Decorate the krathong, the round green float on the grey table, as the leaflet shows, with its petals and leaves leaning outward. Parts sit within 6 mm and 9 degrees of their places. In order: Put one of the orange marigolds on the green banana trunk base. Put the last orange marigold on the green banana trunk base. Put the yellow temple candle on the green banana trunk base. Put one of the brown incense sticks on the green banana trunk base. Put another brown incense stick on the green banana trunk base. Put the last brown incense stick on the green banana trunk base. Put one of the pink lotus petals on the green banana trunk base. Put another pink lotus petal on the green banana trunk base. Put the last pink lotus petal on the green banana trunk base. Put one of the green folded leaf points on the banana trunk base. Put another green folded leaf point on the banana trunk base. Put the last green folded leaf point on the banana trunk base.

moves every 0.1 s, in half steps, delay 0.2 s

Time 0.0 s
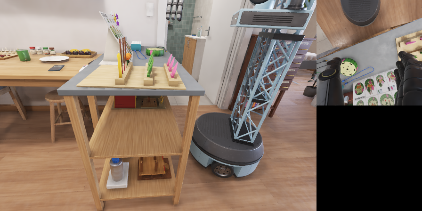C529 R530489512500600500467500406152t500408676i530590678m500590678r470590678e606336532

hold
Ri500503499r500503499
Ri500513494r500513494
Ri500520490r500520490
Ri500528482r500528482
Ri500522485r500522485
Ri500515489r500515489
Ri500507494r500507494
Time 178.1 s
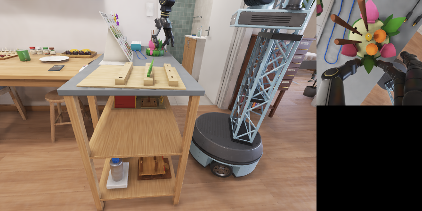C529 R509532553491599512583501556043t500465675i530594676m500530677r470595677e558365503

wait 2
Rt500509498m500488497
Rt500503499m500496499
Rt500499500m500501500
hold
Rt500499500
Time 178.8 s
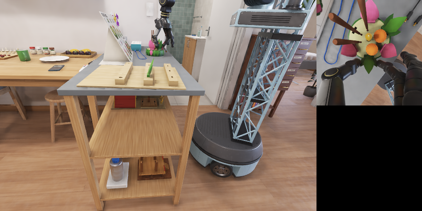C529 R509533553491599512583501556043t500464675i530594676m500531678r470595677e558365504

Rt500499500m500501500
Rt500497500i500502499m500503500r500502499
Rt500496500
Rt500497500i500504498m500503500r500504498
Rt500499500i500515492r500515492
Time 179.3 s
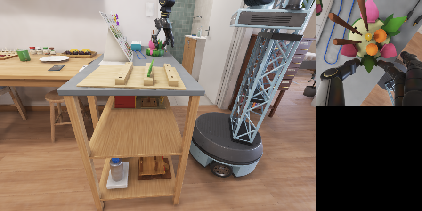C529 R509533553491599512583501556049t500462675i530595676m500534678r470595676e558365504

R500498500i500519489m500502500r500519489
R501488498i500516490r500518489
R503474495i500515490r500514490
R507450493i500511492r500510492
R507434486t500499500i500508494m500502500r500507494
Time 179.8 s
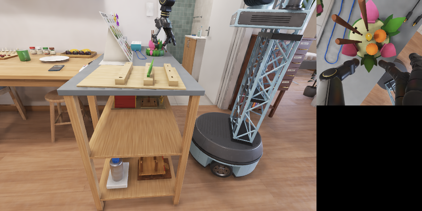C529 R509532553491599512583501556054t500460675i530612666m500537678r470613666e559365503

R506434463i500504497
R504446437501496498500
R499462408501490498500i500501499
R496470384499484497500r500501499
R494480373498478499500
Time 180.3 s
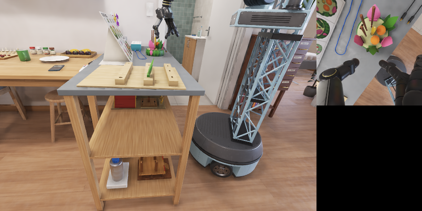C529 R510517543491599512582501558056t500459675i530625657m500538678r470624658e570356494

R494486369498474499500
R494492369499472497500
R493494367498470496500
R490498368497470498500
R493498370497470498500
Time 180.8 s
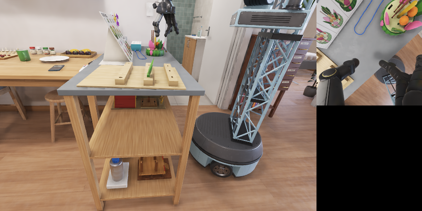C529 R508512510490599509568500574056t500459675i530625657m500539678r470623658e580353477

R493500370498470499500
R493502367498472499500
R492504369499472497500
R490504371498472496500
R492506369497470498500
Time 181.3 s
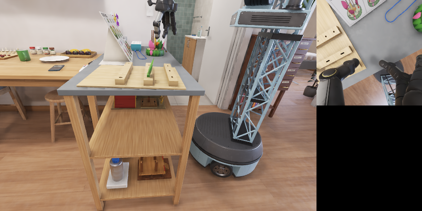C529 R505512477490599506546500589056t500459675i530625657m500539678r470623658e586355465

R492506369497470498500
R492508369498470499500
R490508371498472499500
R492512369498472499500
R490512371498472499500
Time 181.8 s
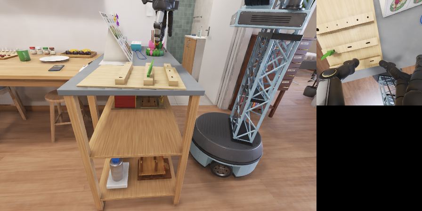C529 R503514447491600503524499597056t500459675i530625657m500539678r470623658e587361453

R491514373499474497500
R490514382498478499500
R492516401498486499500
R494514423497492501500
R494514448
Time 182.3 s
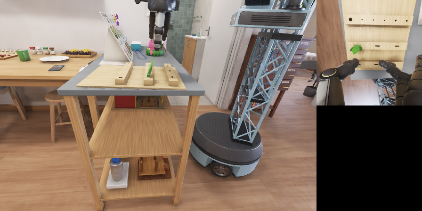C529 R499517411493600501499499600056t500459675i530625657m500539678r470623658e586371440

R496514466
R497514483
R497510493
hold
R501502503
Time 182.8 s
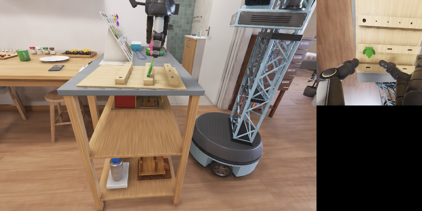C529 R498521400493600501497499600056t500459675i530625657m500539678r470623658e585378434

hold
hold
hold
R497512501
R492526502
R489540502501500498500
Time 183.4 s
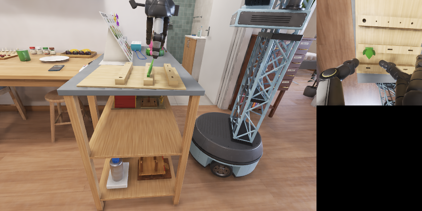C529 R498522401493600500498500600056t500459675i530625657m500539678r470623658e584378434

R489546502
R489548502
R490544501t500501500m500499500
R494532501t500504500m500495500
R499518502
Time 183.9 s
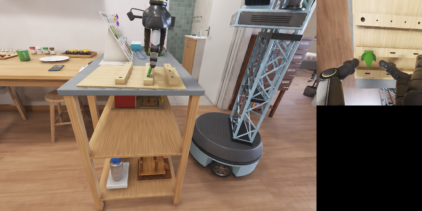C529 R495531401494600501497499600056t500459675i530625657m500539678r470623658e580385432

hold
Rt500504500m500496500
R500500500m500496500
Rt500504500m500496500
R500498500t500501500r500501499
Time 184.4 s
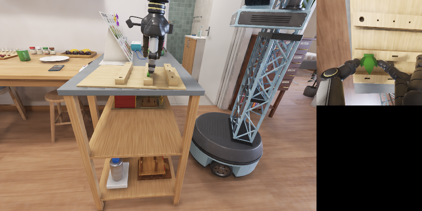C529 R494536401493600501497499600048t500463675i530625657m500534678r470623658e578388431

R500488500t500505499i500494505m500490497r500498502
R500476500t500510498i500493506m500483495r500494505
R502460501i500493506m500483495r500491507
R502446501t500512497i500492506r500491507
R498420506500496500500i500492506m500484496r500493505
R493400514500492500500i500492506
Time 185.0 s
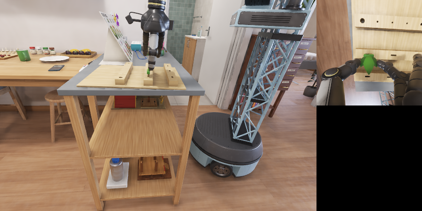C529 R494532401493600501498499600043t500464675i530619662m500531677r470616664e579386432

R483386537500478500500i500492505r500499501
R474390557501464498500i500492505
R466404583501448498500i500492505
R462422600499436497500i500492505
R463440612499428497500
